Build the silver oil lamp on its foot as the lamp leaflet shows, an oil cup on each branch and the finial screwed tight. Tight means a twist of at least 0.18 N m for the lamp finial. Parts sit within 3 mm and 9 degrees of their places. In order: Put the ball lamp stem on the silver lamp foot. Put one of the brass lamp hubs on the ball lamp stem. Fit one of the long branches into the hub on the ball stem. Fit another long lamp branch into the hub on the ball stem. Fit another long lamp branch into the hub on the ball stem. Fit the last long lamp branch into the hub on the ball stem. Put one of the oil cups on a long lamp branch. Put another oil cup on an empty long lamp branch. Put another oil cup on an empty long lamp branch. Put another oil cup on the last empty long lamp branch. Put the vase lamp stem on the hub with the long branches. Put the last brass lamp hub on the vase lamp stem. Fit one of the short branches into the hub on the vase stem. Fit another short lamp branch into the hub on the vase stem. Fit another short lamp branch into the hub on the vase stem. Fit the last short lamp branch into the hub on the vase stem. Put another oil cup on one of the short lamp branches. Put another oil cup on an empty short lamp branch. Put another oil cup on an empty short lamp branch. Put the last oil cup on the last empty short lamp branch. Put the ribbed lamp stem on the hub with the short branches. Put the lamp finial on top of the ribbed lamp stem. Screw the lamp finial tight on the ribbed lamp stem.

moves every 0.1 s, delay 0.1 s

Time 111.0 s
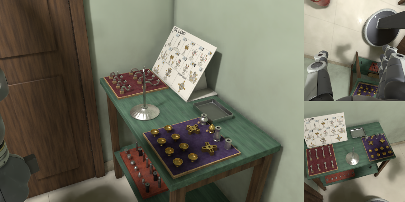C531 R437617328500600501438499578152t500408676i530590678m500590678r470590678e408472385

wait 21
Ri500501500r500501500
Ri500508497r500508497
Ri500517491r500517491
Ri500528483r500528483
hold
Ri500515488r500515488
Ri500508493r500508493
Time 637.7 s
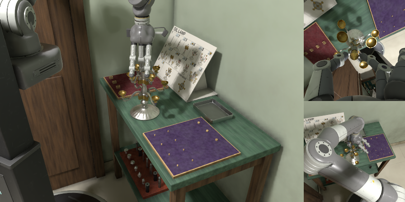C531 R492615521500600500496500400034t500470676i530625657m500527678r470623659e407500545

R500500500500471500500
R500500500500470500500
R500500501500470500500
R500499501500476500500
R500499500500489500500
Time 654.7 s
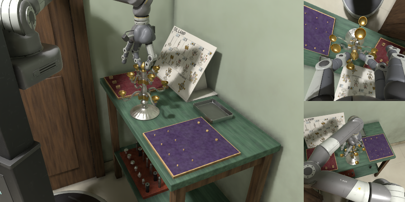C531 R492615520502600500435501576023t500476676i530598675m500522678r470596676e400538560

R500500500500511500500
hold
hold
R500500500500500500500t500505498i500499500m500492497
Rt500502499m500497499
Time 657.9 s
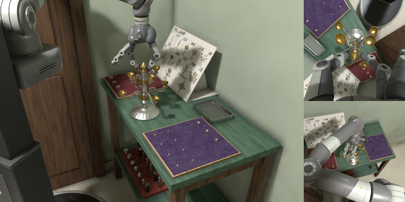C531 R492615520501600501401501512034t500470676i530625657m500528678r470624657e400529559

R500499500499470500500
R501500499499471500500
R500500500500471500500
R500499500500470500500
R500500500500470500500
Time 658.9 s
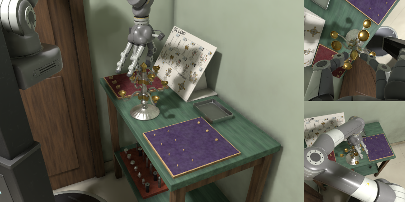C531 R492615521501600501445501417034t500470676i530625657m500528678r470624657e404510551

R500500499500471500500
R500499500500471500500
R500499500499470500500
R500500500499470500500
R500500500500471500500
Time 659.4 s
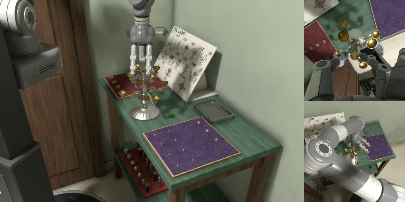C531 R492615521500600501500501400034t500470676i530625657m500528678r470624657e408500545

R500499500500471500500
R500499500500470500500
R501500500500475500500
R501500500500487500500
hold
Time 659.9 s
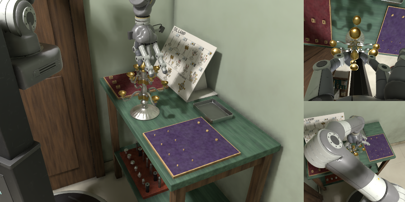C531 R492615522500600501554501416034t500470676i530625657m500528678r470624657e412491537

hold
hold
hold
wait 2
Rt500505500m500494500
hold
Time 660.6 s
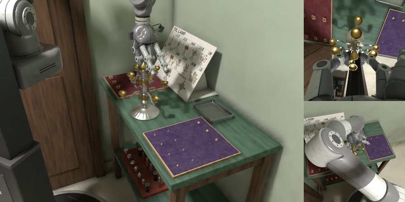C531 R492615522500600501555501416034t500470676i530625657m500528678r470624657e412491537

Rt500505500m500494500
Rt500505500m500494500
Rt500502500m500499500
Rt500503499i500498501m500495498r500499501
Rt500506498i500493506m500490496r500495505
Ri500493506r500493506
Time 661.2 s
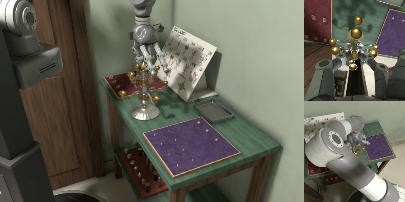C531 R492615522500600501555501416024t500475676i530623658m500522679r470624657e412491537

Rt500506498i500492506m500489497r500493506
Ri500492506r500492506
Ri500492506r500492506
Ri500492505r500492506
Ri500492505r500492505
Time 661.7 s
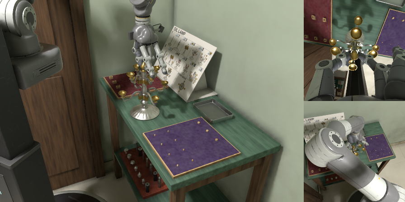C531 R492615522500600501555501416023t500476676i530610668m500522678r470611668e412491537

Ri500492505r500492505
Ri500492505
Ri500492504r500494503
hold
hold
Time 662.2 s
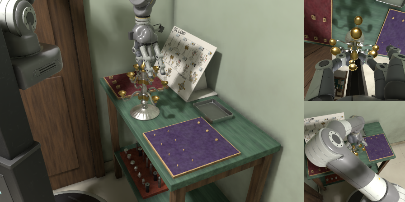C531 R492615522500600501555501416023t500476676i530598675m500522679r470601673e412491537

Ri500497501r500496502
hold
hold
Rr500497501
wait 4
R500500500500506500500
R499500500500522500500
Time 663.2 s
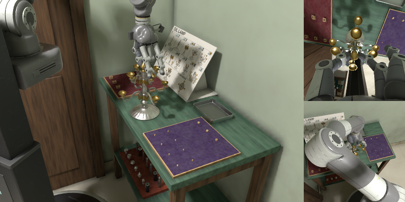C531 R492615522500600501554501416023t500476676i530595676m500522679r470595676e412491538

R499500500500534500500
R499500500500538500500
R500500500500539500500
R500500500501539500500
R500500500501538500500
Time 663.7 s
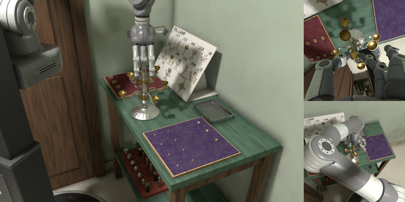C531 R492615521500600501498501400023t500476676i530595676m500522679r470595676e408499544

R500500500500537500500
R500500500500537500500
R500500500500537500500
R500500500501537500500
R500500500501538500500
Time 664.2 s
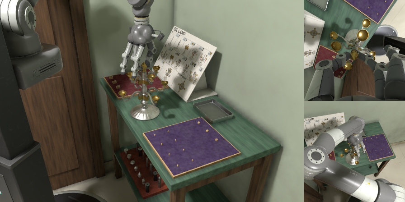C531 R492615521501600501432501427023t500476676i530595676m500522679r470595676e404511552

R500501500500538500500
R500500500500537500500
R500500500500538500500
R500501500501539500500
R500500500501538500500
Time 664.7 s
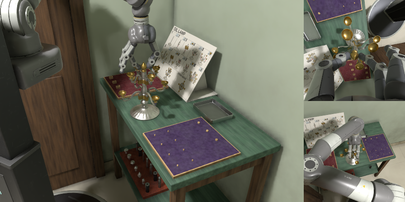C531 R492615520502600501400502492023t500476676i530595676m500522679r470595676e401523557

R500500500500538500500
R500500500500536501500
R500500500500528500500
R501501500500521500500
R500500500500518500500
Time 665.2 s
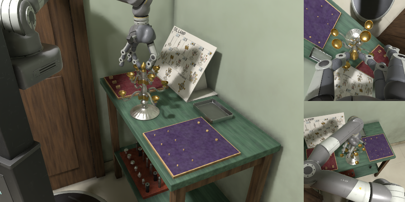C531 R492615520502600500417502556023t500476676i530595676m500521679r470595676e400536560

R500500500501517500500
R500501500501517500500
R500500500500517500500
R500500500500513500500
R500501500500506500500
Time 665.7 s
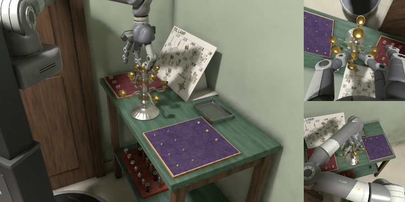C531 R491615521502600500443501582022t500475676i530595676m500521679r470595676e399545561

hold
hold
Rt500505498m500493497e503509500
Rt500502499m500497499e503509500
Rt500499500m500501500e502506500
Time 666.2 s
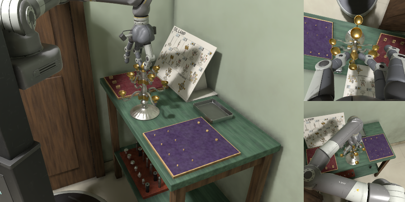C531 R491615521502600500445501584023t500475676i530595676m500521678r470595676e400548561

R500500500t500498500m500502500e500504500
Rt500496500m500503500
Rt500495500m500504500
Ri500514493m500505500r500515492
Rt500499500i500520489m500503500r500520489
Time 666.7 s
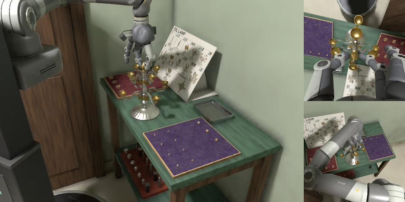C531 R491615521502600500445501584030t500472676i530595676m500525679r470595676e400550561

Ri500522486r500522486
Ri500515489r500515489
Ri500510492r500510492
Ri500506495
Ri500504497r500503497
